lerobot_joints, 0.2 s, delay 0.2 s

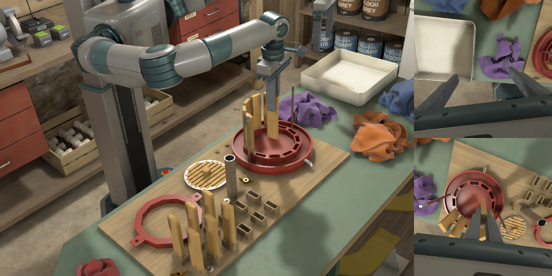R joints 103 23 -93 85 -78 93 66, 658 -92 222, 0 0 -100, -6 -100 0, 11. L joints 109 45 -97 83 102 -97 38, 666 340 257, 0 0 -100, 0 -100 0, 128. Torso joints 654. Base. Camera 1143 -1193 967, -46 68 -58, 86 51 -9
{"right_j1.pos": 102.9, "right_j2.pos": 22.8, "right_j3.pos": -92.8, "right_j4.pos": 84.8, "right_j5.pos": -78.3, "right_j6.pos": 93.2, "right_j7.pos": 65.7, "right_grip.pos": 9, "left_j1.pos": 108.6, "left_j2.pos": 45.2, "left_j3.pos": -97.3, "left_j4.pos": 83.5, "left_j5.pos": 102.2, "left_j6.pos": -97.3, "left_j7.pos": 38.3, "left_grip.pos": 100, "t1.pos": 653.7, "forward.pos": 0.0, "left.pos": 0.0, "turn_left.pos": 0.0}

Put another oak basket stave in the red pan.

{"right_j1.pos": 102.8, "right_j2.pos": 11.2, "right_j3.pos": -91.6, "right_j4.pos": 80.8, "right_j5.pos": -77.9, "right_j6.pos": 92.5, "right_j7.pos": 70.1, "right_grip.pos": 0, "left_j1.pos": 108.6, "left_j2.pos": 45.2, "left_j3.pos": -97.2, "left_j4.pos": 83.5, "left_j5.pos": 102.2, "left_j6.pos": -97.3, "left_j7.pos": 38.3, "left_grip.pos": 100, "t1.pos": 653.7, "forward.pos": 0.0, "left.pos": 0.0, "turn_left.pos": 0.0}
